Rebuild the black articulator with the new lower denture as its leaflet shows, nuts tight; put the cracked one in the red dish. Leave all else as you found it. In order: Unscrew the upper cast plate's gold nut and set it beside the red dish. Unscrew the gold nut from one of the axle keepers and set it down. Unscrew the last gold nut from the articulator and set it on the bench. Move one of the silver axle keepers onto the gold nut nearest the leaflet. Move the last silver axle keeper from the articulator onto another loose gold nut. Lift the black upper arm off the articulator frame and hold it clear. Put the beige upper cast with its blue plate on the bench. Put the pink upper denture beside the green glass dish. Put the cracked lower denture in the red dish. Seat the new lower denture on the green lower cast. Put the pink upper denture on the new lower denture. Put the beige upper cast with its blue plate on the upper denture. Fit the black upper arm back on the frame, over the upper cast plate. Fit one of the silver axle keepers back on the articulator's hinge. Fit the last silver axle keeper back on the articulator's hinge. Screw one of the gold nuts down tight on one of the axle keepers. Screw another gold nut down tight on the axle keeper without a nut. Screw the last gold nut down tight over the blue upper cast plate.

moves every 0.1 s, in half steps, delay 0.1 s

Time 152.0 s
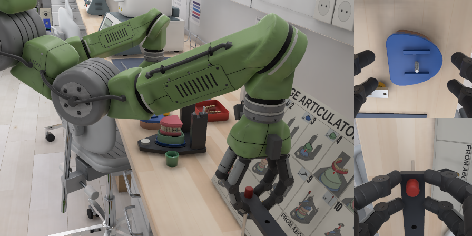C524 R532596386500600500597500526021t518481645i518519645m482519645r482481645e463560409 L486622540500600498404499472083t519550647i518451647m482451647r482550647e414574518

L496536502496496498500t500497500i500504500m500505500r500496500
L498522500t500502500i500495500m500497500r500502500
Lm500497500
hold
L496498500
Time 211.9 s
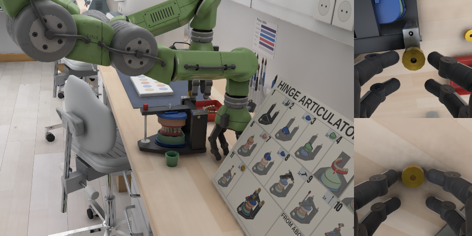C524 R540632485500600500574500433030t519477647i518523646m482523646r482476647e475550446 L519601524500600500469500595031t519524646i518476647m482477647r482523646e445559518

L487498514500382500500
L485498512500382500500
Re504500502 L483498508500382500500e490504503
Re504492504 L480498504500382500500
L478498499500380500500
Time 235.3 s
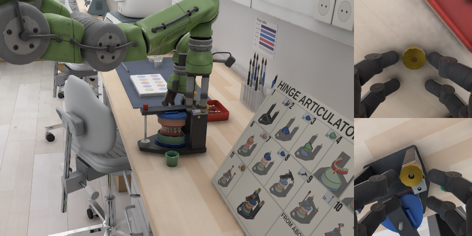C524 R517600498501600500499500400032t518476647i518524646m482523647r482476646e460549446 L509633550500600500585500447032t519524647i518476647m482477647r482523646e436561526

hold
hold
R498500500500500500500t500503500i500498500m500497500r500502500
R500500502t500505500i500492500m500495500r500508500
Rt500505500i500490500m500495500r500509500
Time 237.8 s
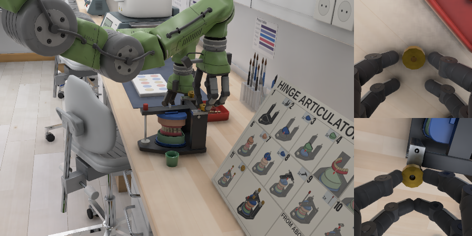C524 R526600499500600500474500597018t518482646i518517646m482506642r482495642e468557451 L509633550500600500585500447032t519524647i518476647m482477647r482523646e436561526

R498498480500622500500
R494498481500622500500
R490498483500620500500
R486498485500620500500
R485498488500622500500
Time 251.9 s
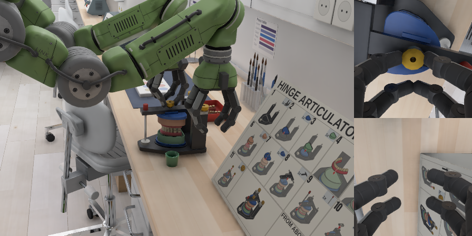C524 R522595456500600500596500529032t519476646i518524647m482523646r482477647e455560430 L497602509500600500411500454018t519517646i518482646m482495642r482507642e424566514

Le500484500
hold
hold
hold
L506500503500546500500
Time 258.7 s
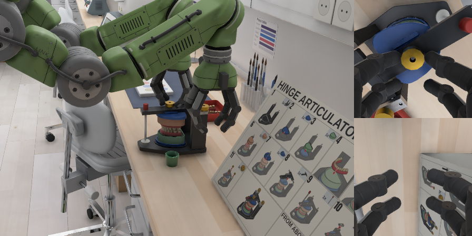C524 R522595456500600500596500529032t519476646i518524647m482523646r482477647e455560430 L500602510500600500406500535023t519519647i518480647m482480646r482520646e428566514

Lt500498500i500501500m500504501r500496501
Lt500500499m500504501r500496501
Lt500497499i500502499m500501500r500499500
Lt500492497i500510497m500507497r500493497
Lt500487496i500517494m500513494r500486494
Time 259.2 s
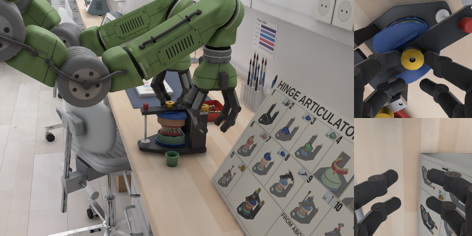C524 R522595456500600500596500529032t519476646i518524647m482523646r482477647e455560430 L500602510500600500406500535021t519517647i518481647m482485646r482515646e428566514

Lt500484494i500522491m500517492r500483492
L500498498500508500500m500512494
L506498495500546500500m500508497
L511498493500590500500i500522491r500493497
L511498489500616498500
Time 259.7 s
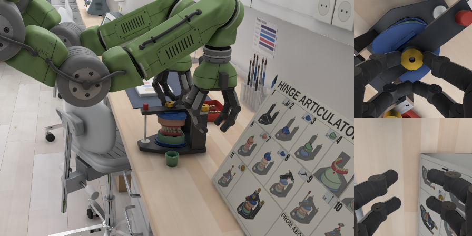C524 R522595456500600500596500529032t519476646i518524647m482523646r482477647e455560430 L502603509500600500422500562019t519516647i518481646m482494642r482506642e429565513

L508498485500620498500
L506498483500620500500
L502498482500620500500
L498498482500620500500
L494498483500620498500
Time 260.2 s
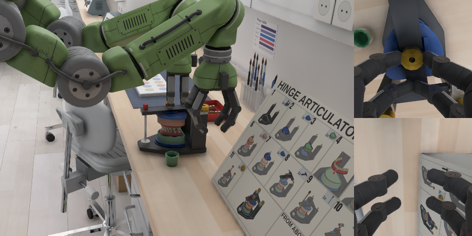C524 R522595456500600500596500529032t519476646i518524647m482523646r482477647e455560430 L504603505500600500517500599019t519516647i518481646m482494642r482506642e430560512

L490498483500620500500
L488498485500620500500
L485500490500620500500
L483498492498620500500
L479498494498622500500
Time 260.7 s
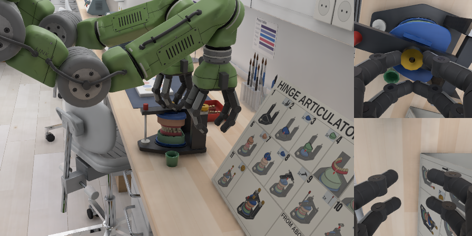C524 R522595456500600500596500529032t519476646i518524647m482523646r482477647e455560430 L501603501500600500594500533018t519516647i518481646m482494642r482506642e426557512

L480498498500622500500
L480500502500620500500
L481498506500620500500
L481498510500620500500
L483500514500620500500
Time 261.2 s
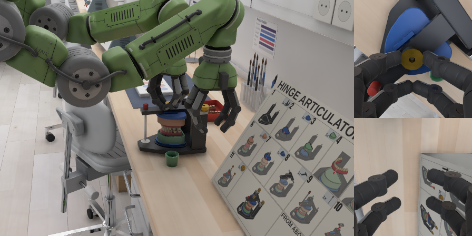C524 R522595456500600500596500529032t519476646i518524647m482523646r482477647e455560430 L496603502500600500574500432018t519516647i518481646m482494642r482506642e421552513

L488500515500620500500
L492498517500620500500
L496498519500620500500e496488504
L498500518500614500500e498494502
L499500512500574500500
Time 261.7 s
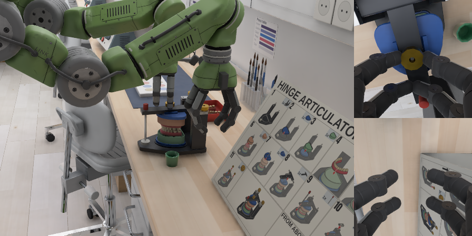C524 R522595456500600500596500529032t519476646i518524647m482523646r482477647e456560430 L495603506500600500478500402018t519516647i518482646m482494642r482506642e419549514

L498498504500530500500
hold
hold
Lt499489496i500516494m500505498r500494498
Lt500496498i500506498m500502499r500498499
Lt500501500i500499500m500499500r500501500
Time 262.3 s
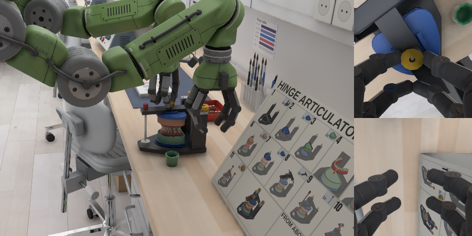C524 R522595456500600500596500529032t519476646i518524647m482523646r482477647e455560430 L495603507500600500465500406019t519516647i518481647m482494643r482506643e418548514

L498500498500492500500t500501500i500499500m500499500r500501500
L497500492500452500500t500502500i500498500m500498500r500502500
L498500486500408500500t500502500i500498500m500498500r500502500
L500498484500384500500t500505500i500495500m500492501r500508501
L502498484500380500500t500506499i500495500m500488502r500511502
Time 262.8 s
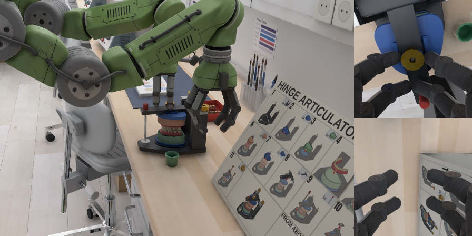C524 R522595456500600500596500529032t519476646i518524647m482523646r482477647e455560430 L495603505500600500518500402027t519520647i518477647m482490643r482510643e419551513

L506498485500378500500t500504500i500497500m500488503r500511503
L509500487500378500500t500501500i500501500r500508503
L511498489502378500500m500495502r500505502
L513498490500380500500
L515498494500380500500r500502500
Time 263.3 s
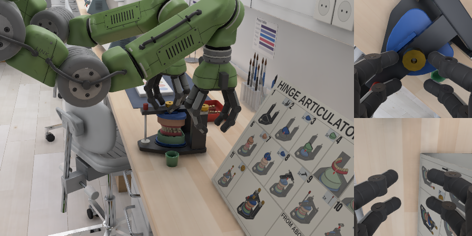C524 R522595456500600500596500529032t519476646i518524647m482523646r482477647e455560430 L498603501500600500595500469032t519524647i518476647m482478646r482522647e423556512

L516500500500380500500m500499500
L516500502500380500500
L515500506500378500500
L513498511500380500500
L510498513502380500500
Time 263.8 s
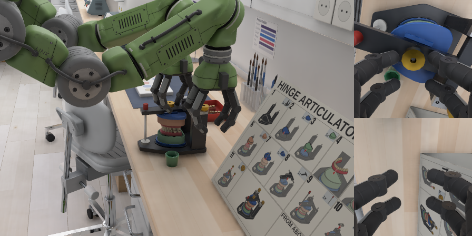C524 R522595456500600500596500529032t519476646i518524647m482523646r482477647e455560430 L502603503500600500572500569032t519524647i518476647m482477647r482523647e428561512

L506498515500378500500
L504500518500380500500
L500500518500380500500e507508505
L496498519502380500500e500502504
L492498517500380500500e497500506
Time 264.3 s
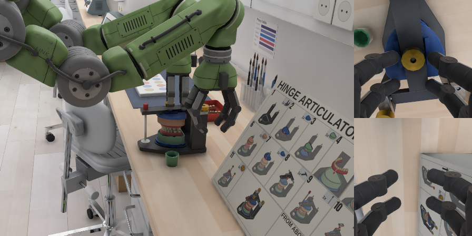C524 R522595456500600500596500529032t519476646i518524647m482523646r482477647e455560430 L503603507500600500474500597032t519524647i518476647m482477647r482523647e430563513

L488498515500378500500
L485498512500378500500
L485500510500386500500
L489500507500428500500
L494498503500472500500
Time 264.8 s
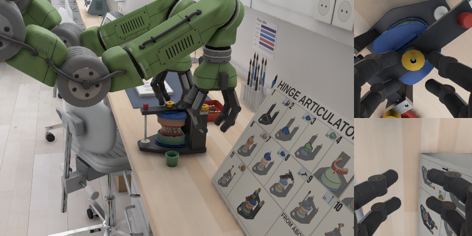C524 R522595456500600500596500529032t519476646i518524647m482523646r482477647e455560430 L501603510500600500406500534032t519524647i518476647m482477647r482523647e428566514

hold
hold
L498500500t500497500i500503500m500503500r500497500
Lt500494500i500505500m500505500r500495500
Li500505500
Lt500494500i500505500m500505500r500495500
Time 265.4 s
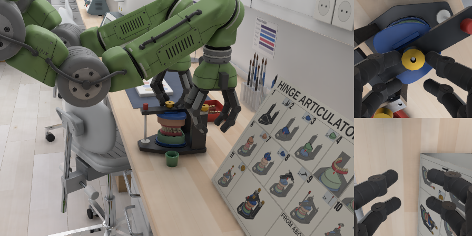C524 R522595456500600500596500529032t519476646i518524647m482523646r482477647e455560430 L500603510500600500406500533023t519519647i518480647m482481647r482520647e428566514

Lt500499500i500505500m500505500r500495500
Lt500498499i500502499m500501500r500499500
Lt500493497i500510496m500507497r500493497
Lt500487495i500517493m500513494r500486494
L498498498500506500500t500485494i500521491m500517492r500483492
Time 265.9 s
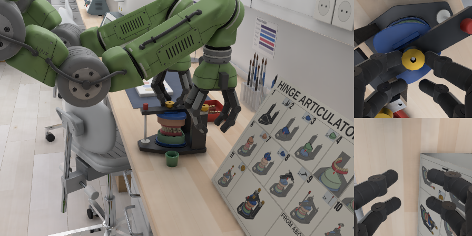C524 R522595456500600500596500529032t519476646i518524647m482523646r482477647e455560430 L500603510500600500406500533019t519517647i518482646m482490644r482511644e428566514

L504498496500546500500i500520492m500512495r500488495
L509498493500592500500t500485494i500521492
L511498489500618500500
L510498485500622498500
L506498483500620498500
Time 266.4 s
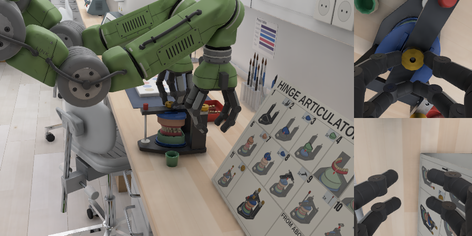C524 R522595456500600500596500529032t519476646i518524647m482523646r482477647e455560430 L503603508500600500453500588019t519517646i518482647m482494642r482506642e430564513

L502498482500620500500
L498498482500622500500
L494498483500622500500
L490498483500622500500
L486498485500620500500
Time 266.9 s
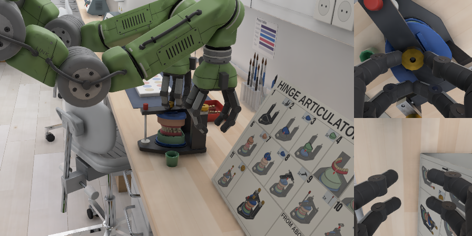C524 R522595456500600500596500529032t519476646i518524647m482523646r482477647e455560430 L503603503500600500555500583019t519517646i518482647m482494642r482506642e429559512

L485498488498620500500
L483500492498620500500
L479500496500622500500
L478498499500622498500
L480498504500622500500
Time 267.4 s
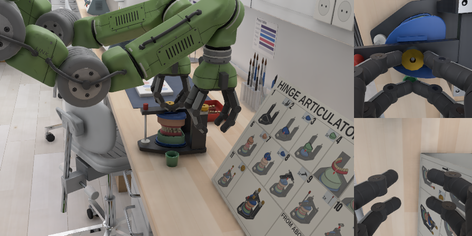C524 R522595456500600500596500529032t519476646i518524647m482523646r482477647e455560430 L499603501500600500600500491019t519517646i518482647m482494642r482506642e424556512

L481500508500622500500
L483500512500620500500
L485500514500620500500
L488498515500622500500
L490498517500622500500
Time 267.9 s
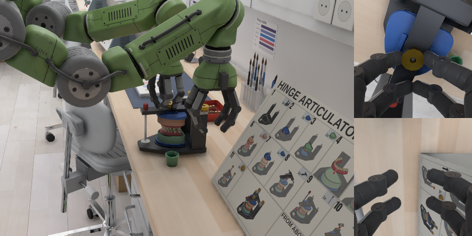C524 R522595456500600500596500529032t519476646i518524647m482523646r482477647e455560430 L495603504500600500539500408019t519517646i518482647m482494642r482506642e419551513

L496500519500620500500
L498500518500612500500
L499498512500574500500
hold
hold
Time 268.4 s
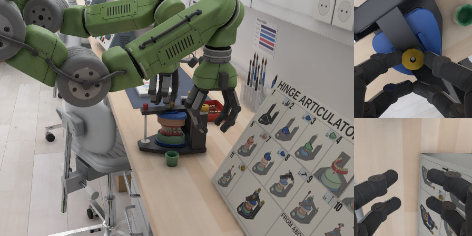C524 R522595456500600500596500529032t519476646i518524647m482523646r482477647e455560430 L495603507500600500465500406018t519517646i518482647m482494642r482506642e418548514

L498500500500500500500
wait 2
Lt499489496i500516494m500506498r500494498
L498498500500498500500t500496499i500506498m500502499r500498499
Lt500501500i500499500m500499500r500501500
L498500498500492500500t500501500i500499500m500499500r500501500
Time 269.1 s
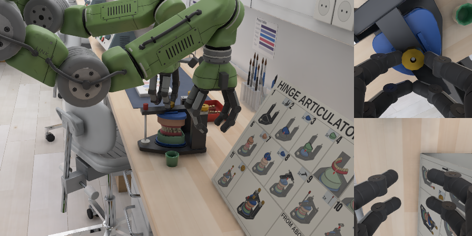C524 R522595456500600500596500529032t519476646i518524647m482523646r482477647e455560430 L495603507500600500466500406021t519518647i518481647m482493643r482507643e419547514

L497500492500454500500t500501500i500498500m500498500r500502500
L496500486500410500500t500502500i500498500m500498500r500502500
L498498482500386500500t500505499i500494500m500492501r500508501
L502498484500382500500t500506499m500489502r500511502
L506498485500382500500t500503500i500498500m500489503r500511503
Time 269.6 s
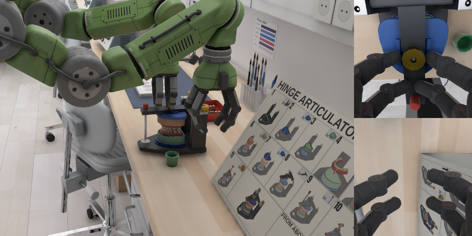C524 R522595456500600500596500529032t519476646i518524647m482523646r482477647e455560430 L495603504499600500537500407031t519524646i518476647m482486644r482514644e419551513

L508498485500380500500m500492502r500508502
L513498486500380500500t500499500m500495502r500505502
L513500490502382500500m500497501r500503501
L515500494502382500500m500498501
L516500498500380500500
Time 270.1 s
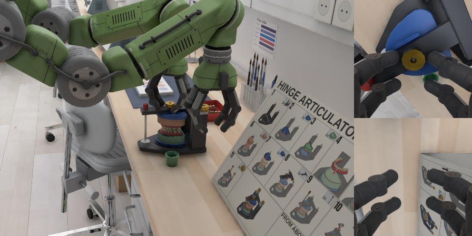C524 R522595456500600500596500529032t519476646i518524647m482523646r482477647e455560430 L499603501500600500599500487032t519524646i518476647m482478646r482522646e424556512

L517498504500380498500m500499500r500501500
L515498508500380498500
L513498511500382500500
L509498511500382500500
L508498513500382500500
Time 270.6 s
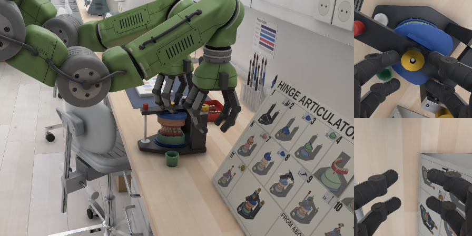C524 R522595456500600500596500529032t519476646i518524647m482523646r482477647e455560430 L503603503500600500559500581032t519524646i518476647m482477646r482523646e429561512

L504500516500380500500
L500500518500380500500
L496500519500382500500
L494498517500382500500
L490498517500382500500
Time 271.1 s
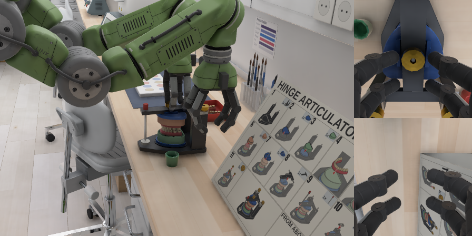C524 R522595456500600500596500529032t519476646i518524647m482523646r482477647e455560430 L503603508500600500458500591032t519524646i518476647m482477646r482523646e430565513

L487498514500380500500
L483500510500382500500
L483498508500382500500
L480500504500382500500
L480500500500380502500
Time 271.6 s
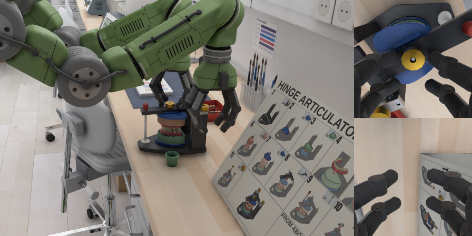C524 R522595456500600500596500529032t519476646i518524647m482523646r482477647e455560430 L500603510500600500400500508032t519524646i518476647m482477646r482523646e428569514

L480500498500388502500
L488498497500428500500
L494498499500472500500
hold
L498500500
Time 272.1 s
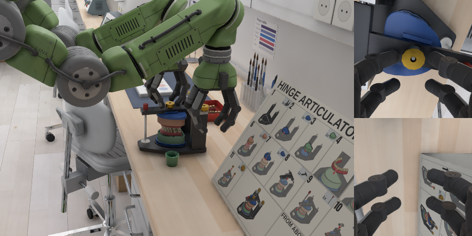C524 R522595456500600500596500529032t519476646i518524647m482523646r482477647e455560430 L497603510500600500410500456032t519524646i518476647m482477646r482523646e425568514

hold
hold
Lt500495500i500506500m500505500r500496500
Lt500490500
Lt500496500i500506500r500496500
Lt500498500i500506500m500505500r500496500
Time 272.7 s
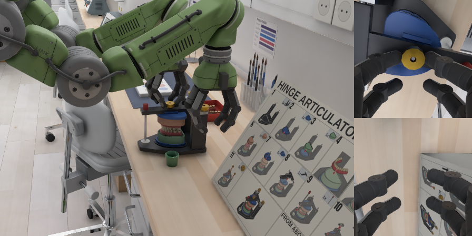C524 R522595456500600500596500529032t519476646i518524647m482523646r482477647e455560430 L497603510499600500410500456022t519518647i518481647m482481646r482520646e425568514

Lt500501499i500501499m500505500r500496500
Lr500496500
Lt500496499i500507498m500503499r500497499
Lt500490497i500515495m500509496r500490496
Lt500486495i500521492m500516493r500484493
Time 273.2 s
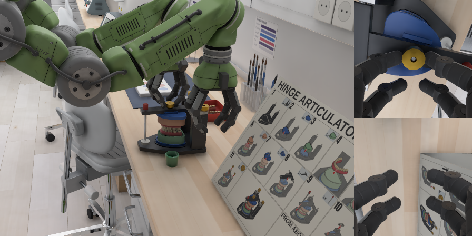C524 R522595456500600500596500529032t519476646i518524647m482523646r482477647e455560430 L497603510499600500410500456020t519518646i518482647m482488645r482513645e425568514

Lt500485494i500521491m500515493r500485493
L502498500500526500500i500522491r500491496
L508498503500570500500m500508496
L514498502500604498500
L516500500500618498500
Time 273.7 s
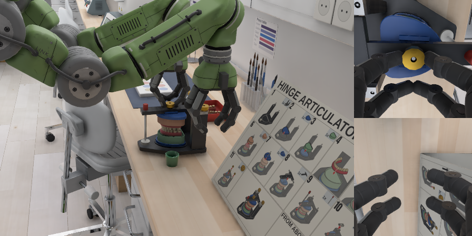C524 R522595456500600500596500529032t519476646i518524647m482523646r482477647e455560430 L499603510500600500400500497019t519517646i518483646m482495642r482506642e427566514

L516498496500618500500
L513498492500620500500
L513498488500620500500
L511498487500618498500
L506498485500618498500
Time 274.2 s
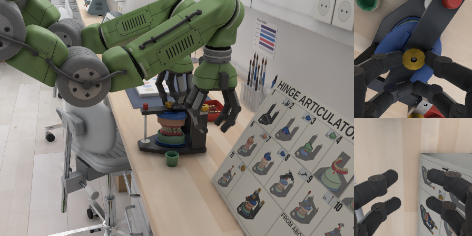C524 R522595456500600500596500529032t519476646i518524647m482523646r482477647e455560430 L503603508500600500448500585019t519518646i518483646m482495642r482506642e429562513

L502498484500620500500
L498500482500620500500
L494500483500618500500
L490498485500618500500
L488500487500618500500
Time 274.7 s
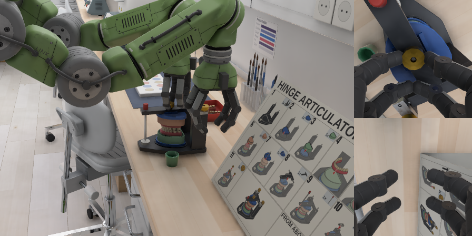C524 R522595456500600500596500529032t519476646i518524647m482523646r482477647e455560430 L503603503500600500549500587019t519517646i518483647m482495642r482506642e428558512

L487500489498618500500
L483500492500620500500
L481500494500620500500
L480500498500618500500
L480500504500618500500
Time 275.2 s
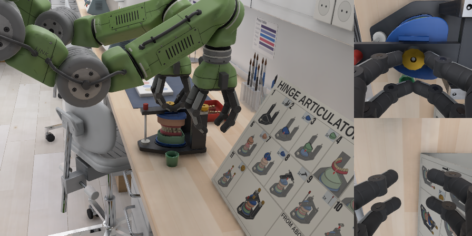C524 R522595456500600500596500529032t519476646i518524647m482523646r482477647e455560430 L499603501500600500600500500018t519517646i518483647m482495642r482506642e424555512

L481500506500620500500
L485500508500594500500
L493500505498548500500
L496500502498514500500
L498500502500502500500
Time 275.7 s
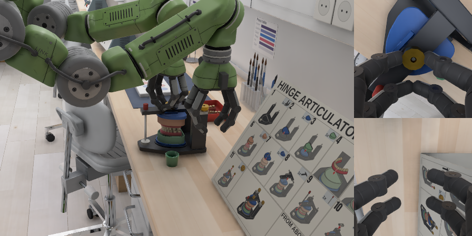C524 R522595456500600500596500529032t519476646i518524647m482523646r482477647e456560430 L496603502500600500580500440018t519517646i518483647m482495642r482506642e421552513

hold
hold
L496500502500526500500
L493500507500554500500
L491500509500568500500
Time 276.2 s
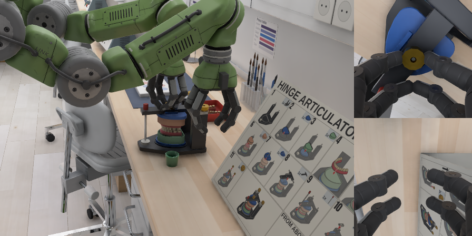C524 R522595456500600500596500529032t519476646i518524647m482523646r482477647e456560430 L496603503499600500568500427018t519517646i518483647m482495642r482506642e420551513

L493500509500568500500
L495500509500568500500
L495500511498568500500
L495500511498568500500
L497500510500564500500e498500502
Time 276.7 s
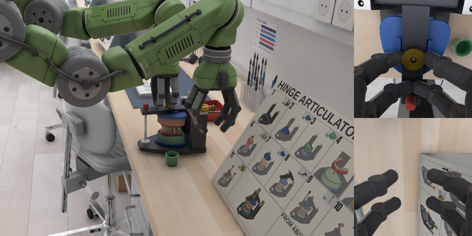C524 R522595456500600500596500529032t519476646i518524647m482523646r482477647e456560430 L495603505499600500514500401019t519517646i518483647m482495642r482506642e419549513

L499500506500542500500e500506500
hold
hold
hold
Lt499493497i501511496m500504498r500496498
Lt500501500i500501500m500501500r500499500
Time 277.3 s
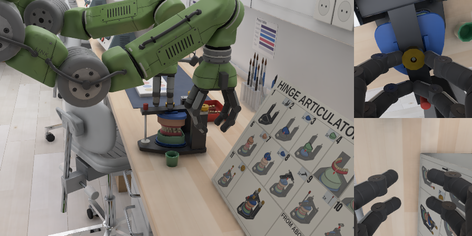C524 R522595456500600500596500529032t519476646i518524647m482523646r482477647e456560430 L495603506499600500496500400019t520517646i518483647m482495642r482506642e419549513

Li500499500m500499500r500501500
L498498498t500501500i500498500m500498500r500502500
L498488498t500502500i500498500m500498500r500502500
L498476502500494500500t500503500i500498500m500497500r500503500
L498464520500464500500t499508500i500492499m500486502r500513502
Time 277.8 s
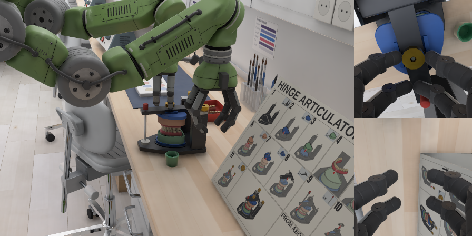C524 R522595456500600500596500529032t519476646i518524647m482523646r482477647e456560430 L495601506499600500498500400026t520521646i518480647m482492643r482509643e419548513

L497458543500428500500t499513500i500488499m500479503r500520503
L495468565500402500500t499516500i500484500m500475503r500524503
L495482581502390500500t500510500m500482502r500518502
L496494589502388500500t500505500m500489501r500511501
L498498591500386500500
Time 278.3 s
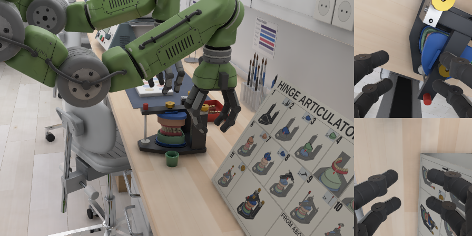C524 R522595456500600500596500529032t519476646i518524647m482523646r482477647e456560430 L494595523500600500572500430059t519538646i518463647m482465646r482535646e419549516

L498500591500386502500
L496500587502390502500
L496500575502404502500m500499500r500501500
L496500557502424500500
L498498532502456500500
